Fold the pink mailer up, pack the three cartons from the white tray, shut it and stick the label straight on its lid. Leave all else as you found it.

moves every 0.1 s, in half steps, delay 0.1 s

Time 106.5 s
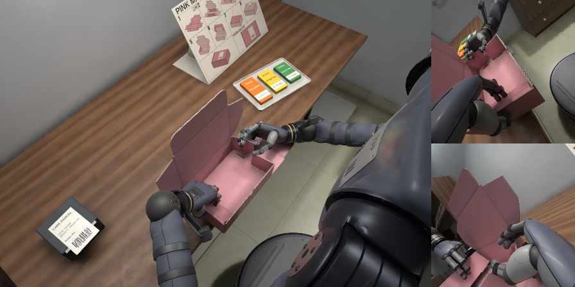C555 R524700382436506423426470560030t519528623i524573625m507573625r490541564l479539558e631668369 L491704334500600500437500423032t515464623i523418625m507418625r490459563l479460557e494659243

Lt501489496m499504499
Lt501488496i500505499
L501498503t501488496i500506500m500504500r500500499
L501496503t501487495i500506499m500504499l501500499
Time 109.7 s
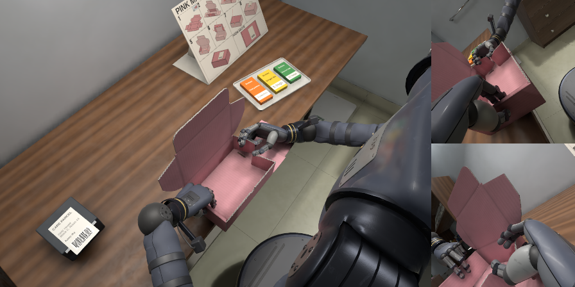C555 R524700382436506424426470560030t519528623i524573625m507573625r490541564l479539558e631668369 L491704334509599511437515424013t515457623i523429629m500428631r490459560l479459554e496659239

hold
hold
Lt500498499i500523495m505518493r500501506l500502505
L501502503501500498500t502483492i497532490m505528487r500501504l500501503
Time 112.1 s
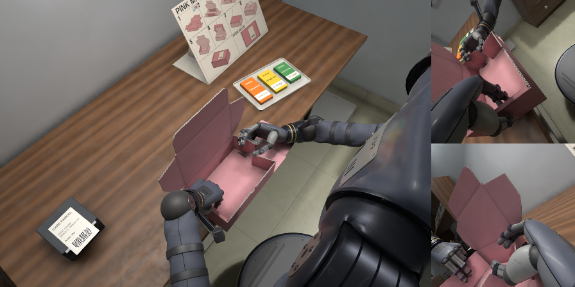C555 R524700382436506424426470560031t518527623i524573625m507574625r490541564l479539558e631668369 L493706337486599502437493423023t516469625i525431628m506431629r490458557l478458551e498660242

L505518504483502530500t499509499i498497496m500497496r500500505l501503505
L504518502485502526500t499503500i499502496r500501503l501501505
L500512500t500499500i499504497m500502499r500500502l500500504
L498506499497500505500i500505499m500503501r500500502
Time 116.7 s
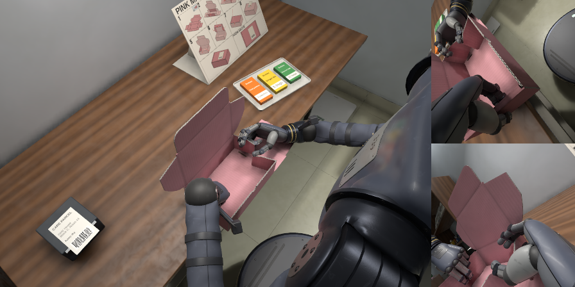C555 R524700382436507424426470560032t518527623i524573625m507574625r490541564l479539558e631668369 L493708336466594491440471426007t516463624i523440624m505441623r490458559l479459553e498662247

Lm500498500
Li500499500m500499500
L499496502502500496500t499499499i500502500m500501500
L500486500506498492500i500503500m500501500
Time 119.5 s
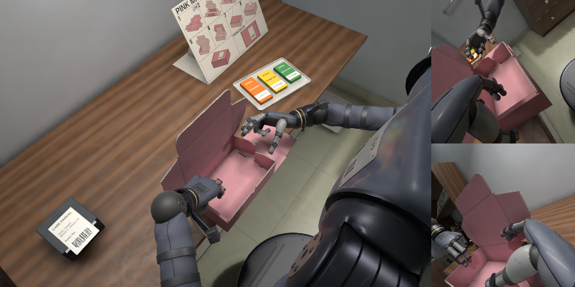C555 R531690384444524421418471549086t515496625i524597627m506598626r491540566l479539559e643661378 L493696336498600507438504422072t515497624i524409625m506411625r490459563l479461557e494658240

R526486524528484483500 L535484557512500521500t500501500i500499500r500500502
R524486520528486483500 L538514567515500519500l500500502
R519490516530488484500 L533542569512500512500
R513494511531492486500 L520568550
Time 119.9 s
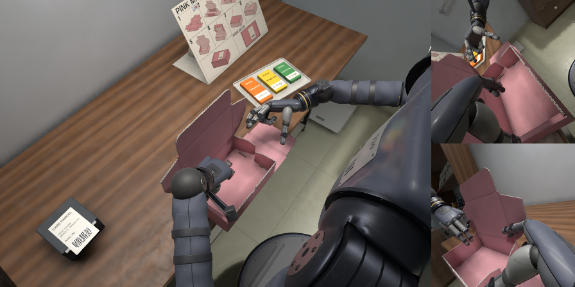C555 R537688390457546422410473534096t515491624i524602626m506603625r491541566l479539560e649650392 L499692348486598511438500421083t515502624i524404625m506404625r490460566l479461559e495662249

R506496505531494486500 L506584525500500500500e530518517
R504498497532496484500 L499586506495500496500
R502498496534498485500 L497576501496500494500
R502498496534500485500 L497556501496500494500
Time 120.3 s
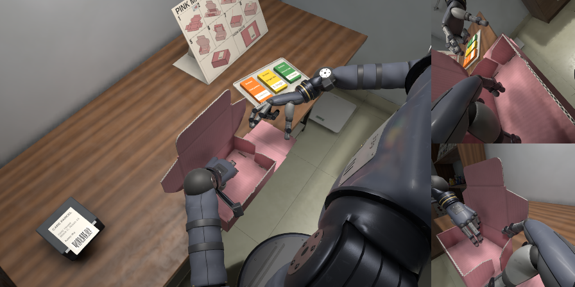C555 R539688391467567434405477523096t515491624i524602626m506603625r491541566l479539560e651640402 L502708355485598511438500421083t515502624i524404625m506404625r490460566l479461560e501666255

R500500496533500487500 L499536502495500493500
R500500496533498487500 L496526498486500487500
R499502497533498487500 L496526500477500478500
R496504500533498487500 L493526501475500474500
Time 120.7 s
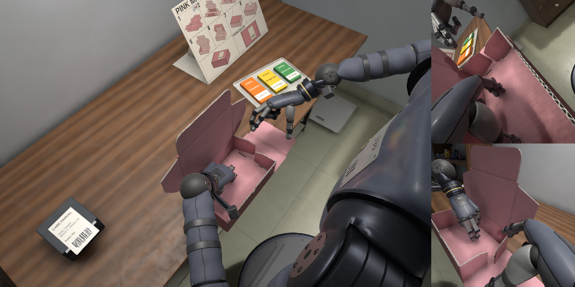C555 R540689391475585453403481517096t515491624i524602626m506603625r491541566l479539560e651630411 L502714355492599508438502422083t514503624i523406625m506404625r490460566l479461560e500666257

R496504500534498485500 L494524499476500475500i501497500
R498502499534500485500 L495524493484500483500t501497501
R498502499533500487500 L497524492m499498502
R497502501521500493500 Lt501496501m500498502
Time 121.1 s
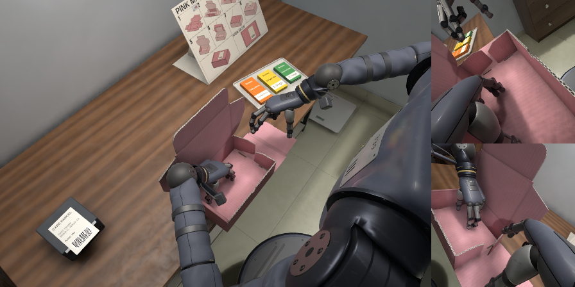C555 R541690391485596475402487512096t515491624i524602626m506603625r491541566l479539560e650634410 L501714356509600495438502422085t515505624i524404625m506406624r490460566l479461560e497665265

Li500501500m500497503
R496502503 Lt501496501
Lt501495501
hold
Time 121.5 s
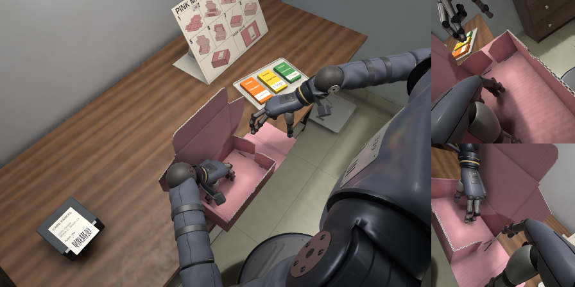C555 R541690391488598484401489511096t515491624i524602626m506603625r491541566l479539560e649637408 L501714356509600496438502422085t515504624i524404625m507405624r490460566l479461560e497665265

Lm499496503
R496502503 Lt501494501
R496502505
Lm499495502
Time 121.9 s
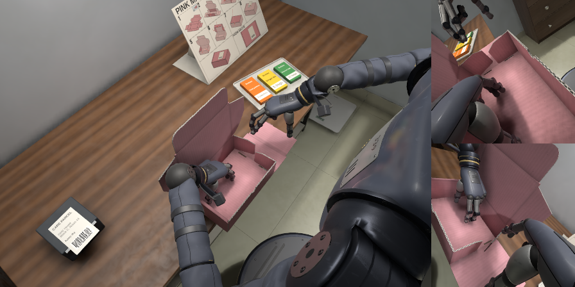C555 R540690391488598484401489511096t515491624i524602626m506603625r491541566l479539560e649637408 L501714356509600496438503422084t515504624i524404625m506405625r490460566l479461560e497665265

Lt502494501
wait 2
R490506497503514495500 Lt502493501
R485510495506528492500 Lm500495502
R481512493507534490500e475566450
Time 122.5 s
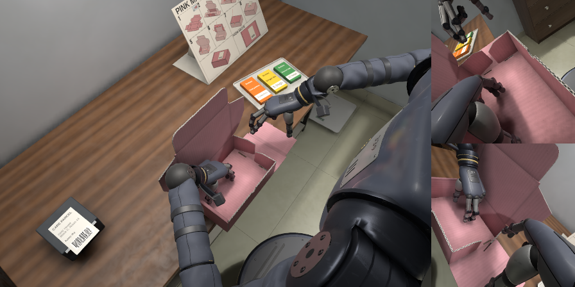C555 R540690391488598485401490514096t515491624i524602626m506603625r491541566l479539560e648639406 L501714356509600496438503422084t515503624i524404625m506405625r490460566l479461560e497665265

R480510495507534490500e469564449 Lm499494502
R479510497507534490500
R480512495507534490500 Lt502493501
R480512495508534488500
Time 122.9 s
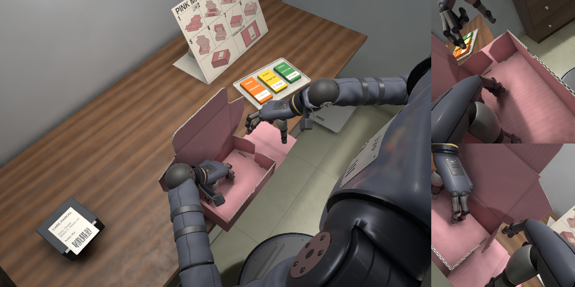C555 R537692390492599493408496538096t515491624i524602626m506603625r491541566l479539560e642653395 L501714356509600496438503422084t515503624i524404625m506404625r490460566l479461560e497665265

R481516493508534488500
R483532494506528492500
R483550494505520494500
R479552483502510496500
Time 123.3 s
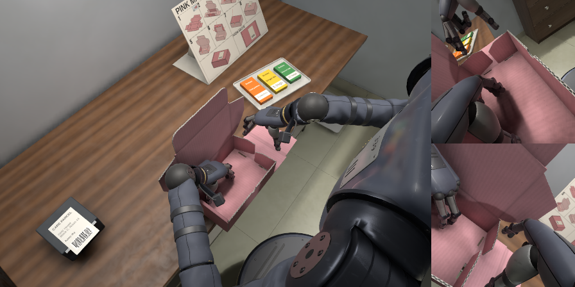C555 R533696388498600499419499559096t515491624i524602626m506603625r491541566l479539560e633664383 L501714356509600496438503422083t515502624i524404625m506404625r490460566l479461560e497665265

R473542474
R466526464500500500500
R462514459
R459504456 Lm499494501
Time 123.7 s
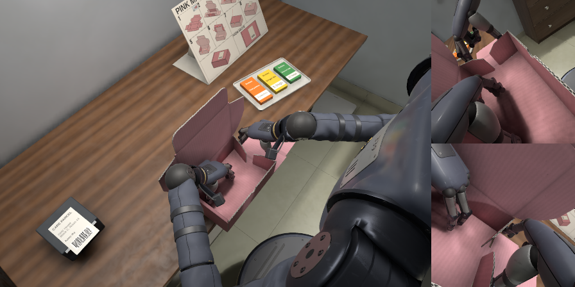C555 R528705382500600500422500563096t514491624i523602626m506603625r490541566l479539560e627668375 L501714356509600496438503422083t515503624i524404625m506404625r490460566l479461560e497665265

R463502458e462514477
R475500473t503499500 Lt502493501
R491500496
R517498528
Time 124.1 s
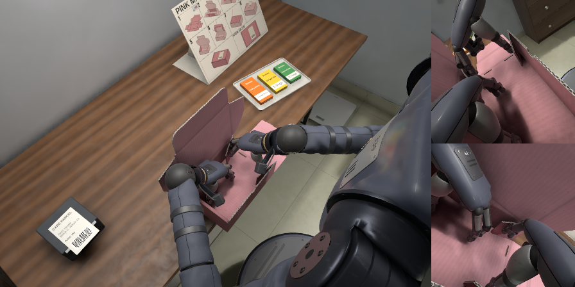C555 R522705374500600500422500563095t514492624i524602626m506602625r490541566l479539560e620671370 L501714356509600496438502422083t515502624i524404625m506404625r490460566l479461560e497665265

R541496558t502498500
R554494573
R555492571t500498500
R534494545t499500500
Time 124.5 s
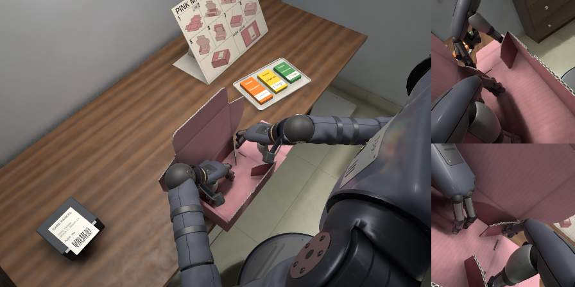C555 R529704383500600500422500562096t517491624i524602626m506603625r490541566l479539560e628668376 L501714356509600496438502422083t515502624i524404625m506404625r490460566l479461560e497665265

R509500518t498501500
hold
hold
R498502504
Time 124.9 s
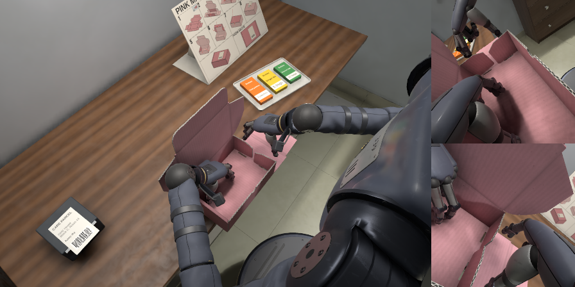C555 R533703389500600500422500562096t515491624i524602626m506603625r491541566l479539560e633665380 L501714356509600496438502422083t515502624i524404625m506404625r490460566l479461560e497665265

Lm499495502
hold
R501502503500498500500 Lt503494501
R524504501501486503500
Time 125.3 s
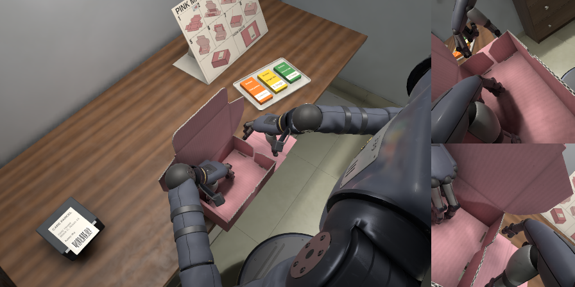C555 R533703389500600500422500562096t515492624i524602626m506603625r491541566l479539560e633665380 L501714356509600496438502422083t515502624i524404625m506404625r490460566l479461560e497665265

R548508501503472508500e578446540
R563508499504464511500
R563508499503464512500
R559508497502464510500
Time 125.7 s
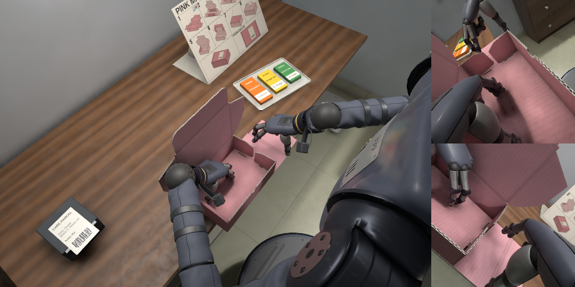C555 R542704388495600502412494548096t515492624i524602626m506603625r491541566l479539560e646655387 L501714356509600496438503422083t515502624i524404625m506404625r490460566l479461560e497665265

R559508497502464510500
R561506498504464511500
R561508498503464512500 Lm498495501
R561512494504468515500
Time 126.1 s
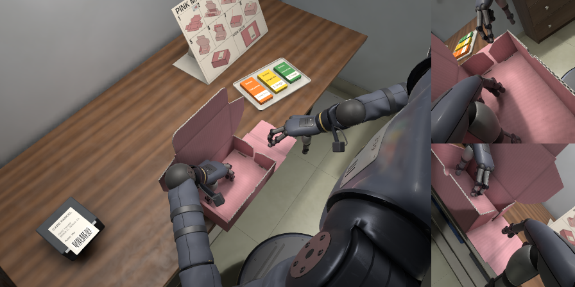C555 R557705387485599502403485520096t515492624i524602626m506603625r491541566l479539560e660637396 L501714356509600496438503422083t515502624i524404625m506404625r490460566l479461560e497665265

R559518488507476519500
R544528477507494523500
R530536470505512527500
R521538470505524527500
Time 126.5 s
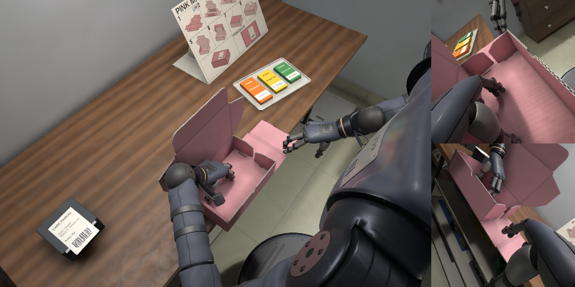C555 R567709383469595504405469508096t515492624i524602626m506603625r490541566l479539560e671628388 L501714356509600496438502422083t515502624i524404625m506404625r490460566l479461560e497665265

R517538470506528525500 Lt503493500
R512538470506528525500
R510538469506526525500
R507542472507526528500 Lt503494501
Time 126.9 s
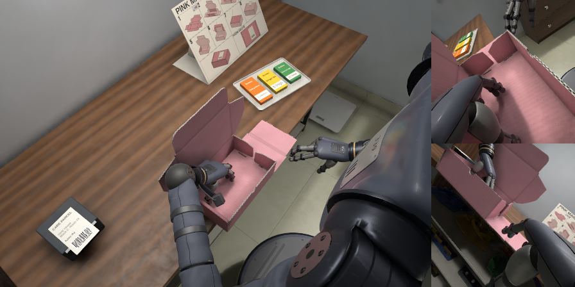C555 R571717377454587515416451523096t515492624i524602626m506603625r490541566l479539560e672638345 L501714356509600496438502422083t515502624i524404625m506403625r490460566l479461560e497665265

R503548475507526528500
R491564482507524526500 L502526496492498498500
R477574493510518525500
R462560510515512529500e421570517
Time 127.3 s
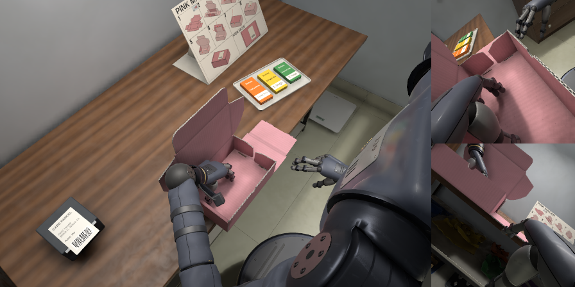C555 R571728372441575530433434534096t515492624i524602626m506603625r491541566l479539560e655646319 L501714356509599496438502422083t515502624i524404625m506403625r490460566l479461560e497665265

R454540527516508532500e442566552
R453524537516504530500e442562561 Lt503495501m499496501
R455510538516504528500e439550553 Lm499496502
R468480525508508515500e481514515 Lt503495502
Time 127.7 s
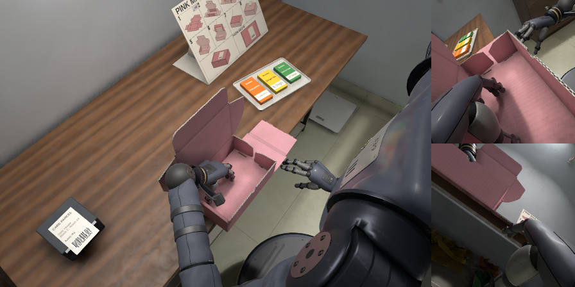C555 R561735378428556541452417527096t515492624i524602626m506603625r491541566l479539560e639661326 L501714356509599496438502422083t515502624i524404625m506404625r490460566l479461560e497665265

R486450511498512499500e533478478
R502432505490514484500e567450462
R509428509484510477500e576440466
R515434514482500473500e580440486
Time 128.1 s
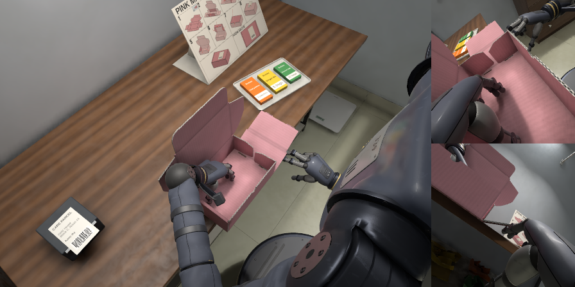C555 R559724381433558546452419533095t515492624i524602626m506600626r490541566l479539560e643658325 L501714356509599496438502421082t515501625i524404625m506404625r490460566l479461560e497665265

R519438520483490472500e582444511 Lt501498500i500502500m500500501
R515432520484486474500m500503499e578446531 Lt501493501i500504501m500504500r500500498l500499498
R509428518484484477500e574448545 Lt501488501i500507501m500507500r500500497l501500497
R498428513488480479500 Lt501489501i500504501m500505500l501499497
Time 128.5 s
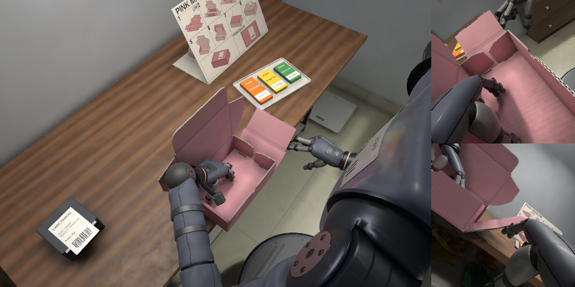C555 R563711384444576533435435539095t515492624i524601626m506602625r490541566l479539560e660646326 L501714356509599495438502421082t515502625i524407626m506405625r490459565l479461559e497665265

R491430509490478480500 Lt501491501i500501500m500504501r500500497l501499497
R485440504491478478500i500502499m500499500 Lt501493501i500498500m500503501r500500497
R480452499491478473500 Lt501495501i500497500m500502502l500500498
R479460498489478472500i500503499m500499501 Lt500496500r500499497l500500498
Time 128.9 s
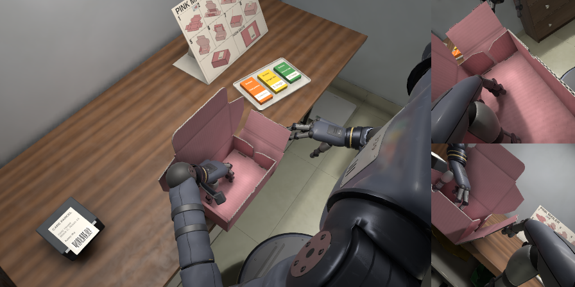C555 R563697384454587519419450531095t515492624i523601626m506603625r491541566l479539560e672637341 L501714356509599495438501421081t515503625i524409626m507405624r490459561l479460555e497665265

R480464499491478473500 Lt500497500i500498499m500501501r499499499l500500499
R487478500494486484500 Lt501495501m500502502
Lm500502501
R497502501498500499500i501501500 Li500499500m499501501l500500501
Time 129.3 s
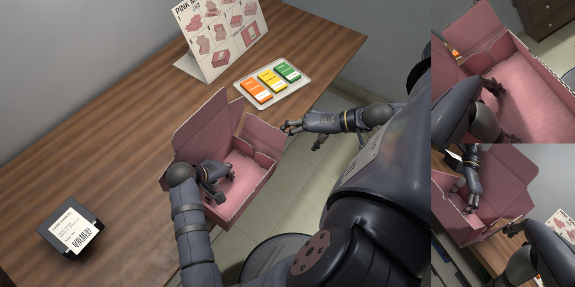C555 R560692383465593509410464523096t515492624i523603625m506603626r490541566l479539560e675635361 L501714356509599495439502421082t515504624i524407626m507405624r490459560l479460554e497665265

R497502501 Lt500496500m499500501r500500501
Ri501500500 Ll500500502
R495500502501496498500t500505500i501496500m500497500 Lt501498500i500499500m500500502r500500502
R488496506501484498500t500513500i500488500m500489499 Ll501501502
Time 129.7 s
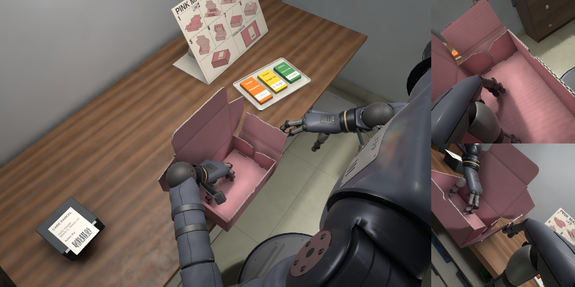C555 R560692383466593509410464523096t515492624i523603625m506603626r490541566l479539560e675635362 L501714356509599495438501421083t514503624i524406625m506405623r490459561l478460555e497665265

R480494508500470496500t500513500i500488500m500489500 Lr500501502
R476492513500462496500t500512500i500489500m500488500
R476492513498462495500t500512500i501488500m500488500 Lr500500501l500500501
R476490513498462495500t500507500i501490500m500488500 Lr500500501
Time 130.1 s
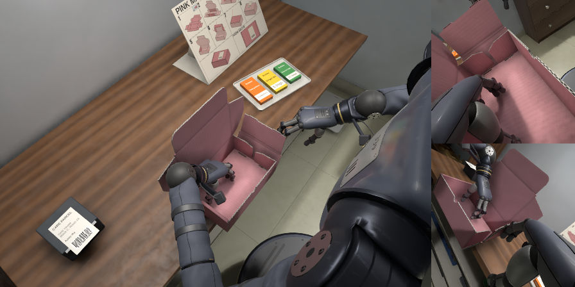C555 R557690384467594502406467503066t515507624i523588626m506589625r490541566l479539560e672630383 L501714356509599495438502421083t515504624i524405625m507406624r490460563l479461557e497665265

R475490510501462494500t500505500i500496500m500495500
R475490510502466492500t500501500
R475490510503470490500t500509499i500497499m500497499r500500499l500500499e444462575
R472490513503472488500t501518497i500492499m500492498r500500497l500500497e452486548 Lr500500501
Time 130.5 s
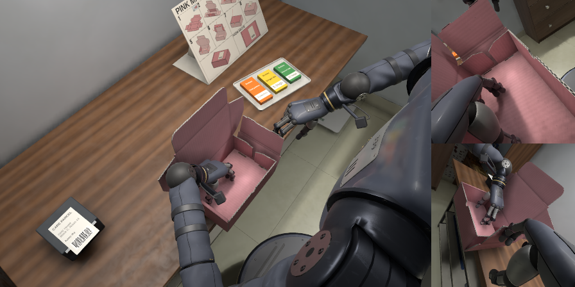C555 R552688386473596494407472478052t515513624i523580625m506581625r491541566l479539560e660618411 L501714356509599495439502421083t515504624i524405625m507406624r490460564l478461558e497665265

R466488510504470487500t502523496i499488499m500488498l501500497e453510533
R463486509505466485500t500494501i500503501m500502501r500500501l500500501e453528524
R461486508504464487500i501509501l500500502 Ll500500501
R462488506503462490500
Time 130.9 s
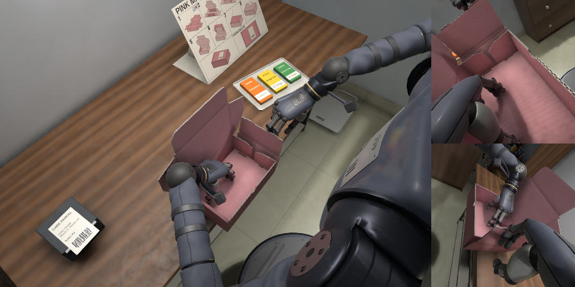C555 R546685388484598493412482456034t516526623i523574625m506575625r491540565l479539558e650618419 L501714356509599495438502421083t515504624i524405625m507406624r490460565l478461558e497665265

R463494507500462496500i500503500m500504501l500500501
R464500505498462499500m500503500
R465502503500462500500t500499500i500499500
R461510492503468499500
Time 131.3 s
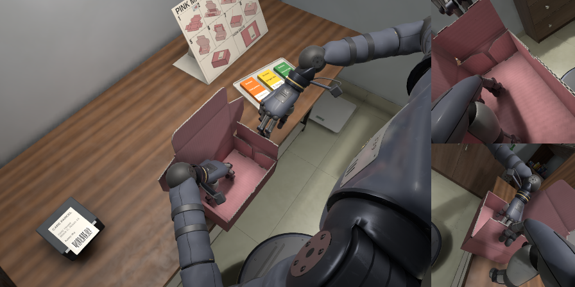C555 R540684388489599490427485433050t515515624i524580626m506580625r491541566l479539560e639627421 L501714356509599495438502421083t515504624i524405625m507406624r490460565l478461559e497665265

R459526478504478495500
R461536466505490494500
R465538463504496495500
R469540467
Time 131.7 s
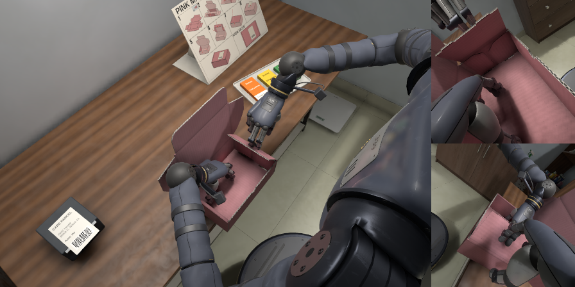C555 R532689383493599491437489423050t515515624i524579625m506580625r491541566l479539560e627636420 L501714356509599495438502421083t515504624i524405625m507406624r490460565l478461559e497665265

R476544477m501501501
R485544486i500503500
R493544497i500503500m501500501
R497536501
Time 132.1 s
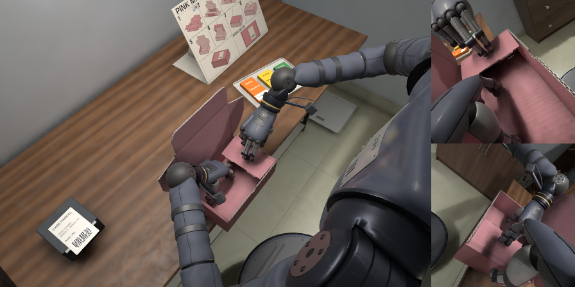C555 R528698378493599492438489423050t515515624i524579625m507580625r491541566l479539560e621643417 L501714356509599495438502421083t515504624i524405625m507405624r490460565l478461559e497665265

hold
Ri500499500m499500500
hold
hold
R493512505512500497500t500501500
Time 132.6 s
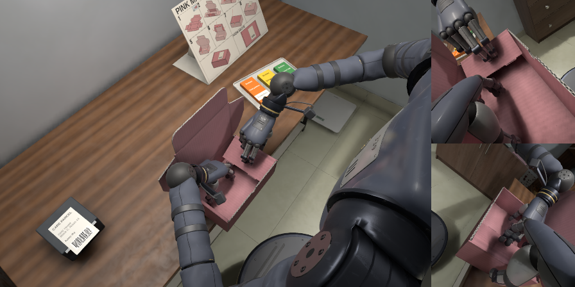C555 R528701378493599492438489423050t515515624i524579625m506580625r491541566l479539560e621644416 L501714356509599495438502421083t514504624i524405625m507405624r490460565l478461559e497665265

R490520506525500494500t500508499i500497500m500496499r500500499l500500499
R490520506532500493500r499500498l500500498
R492520507532498493500
R495520506532498493500t500504500i499496500m500496500r500500498
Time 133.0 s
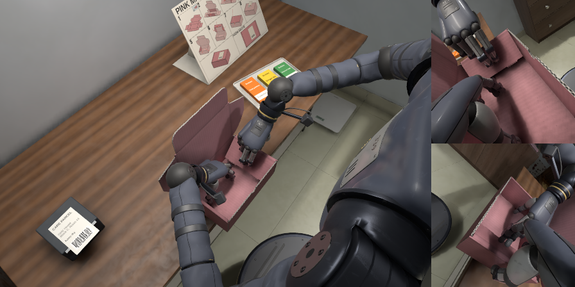C555 R527704379496599509438505422041t515521624i524578625m506578625r490541565l478539558e618645416 L501714356509599495438502421083t514504624i524405625m506405624r490460565l478461559e497665265

R498520504532498493500t500503500i499495500m500496500
R501520503530498492500t500503500r500500499l501501499
R501520503529498492500t500495501i500499500m500500501r500500502l501500502
R499514502519498493500i501500500
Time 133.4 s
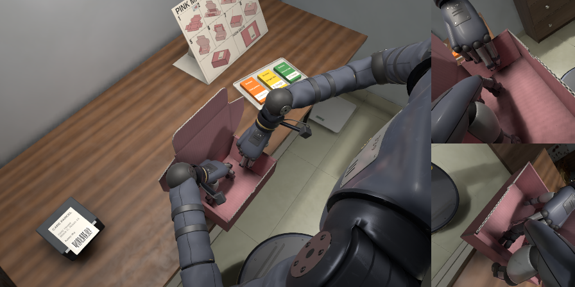C555 R528708381501595531440525424034t515525624i523574625m506574624r490541563l479539557e613648414 L501714356509599495438502421083t514504624i524405625m506405624r490460565l478461559e497665265

Rl500500502
R498502504t500498500r500500501
hold
Rt500505500m500495500
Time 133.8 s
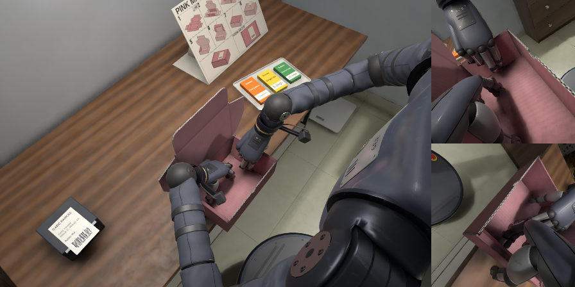C555 R528709381502593537441531426041t515519625i524575625m506575625r490541566l479539559e611649413 L501714356509599495438502421083t514504624i524405625m506405624r490460565l478461559e497665265

Rt500506500
Rm500498500
Rt500505500m500500499
R498500504t500504500
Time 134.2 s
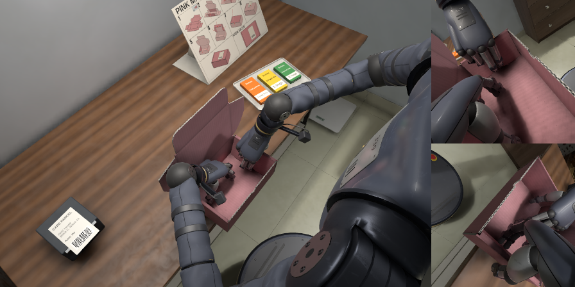C555 R528709381502593537441531425034t515524625i524575625m506573626r490541566l479539560e611649413 L501714356509599495438502421083t514504624i524405625m506405624r490460565l478461559e497665265

Rt500504500
Rt500504500
R498502504t500504500
Rt500504500
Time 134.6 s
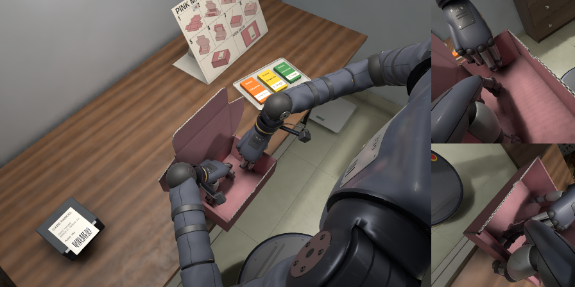C555 R528708381502593537441531425030t515529625i524576625m507574625r490541566l479539560e611649413 L501714356509599495438502421083t514504624i524405625m506405624r490460565l478461559e497665265

R498500504497500501500t500504500
Rt500499500
R499502502t501516495i499491499m500492498r500500499l500500499
R499502502t503532485i498482496m499484494r500500497l500500497 L498524490496500500500
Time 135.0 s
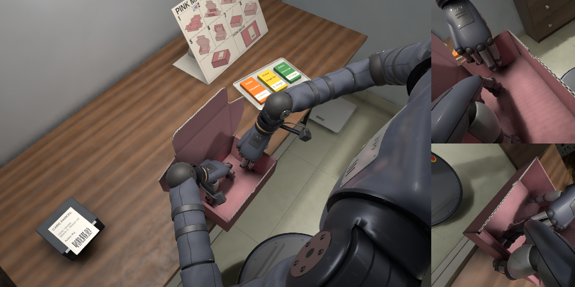C555 R528708381501593536441529425028t515532625i524576625m507574625r490541566l479539560e612649413 L501714356509599495438502421083t514504624i524405625m506405624r490460565l478461559e497665265

Rt506542476i497476493m499478491l501500497 L499512488502502510500
R499500502r500500497 L501496485511502519500
Rt506539477i498482494m499483493r500500497l501501498 L502474483516500523500m500500501
R498498499t505538477i499488496m499489496r500501498l500500498 L502450486516500523500t500501500i500499500r500500501l501500501
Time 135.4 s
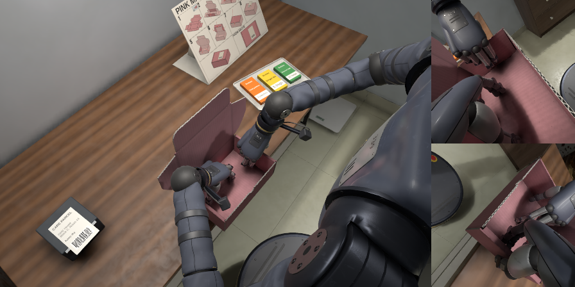C555 R528708382502593536441530425005t516540622i522562623m506560621r490542562l479539557e612649413 L501713355500600501438501422082t515502624i524405625m506405625r490460565l478461559e498665261

Rt504536478m500491497r500500497l500500498 L504426487515500520500
Ri499483495m500489497r500500497l500500498 L501412485513502515500e492490470
Rt501533480i499482494m500488496r500501497l500501498 L482422469511500514500
Rr500501497l500501498 L460442450509500513500
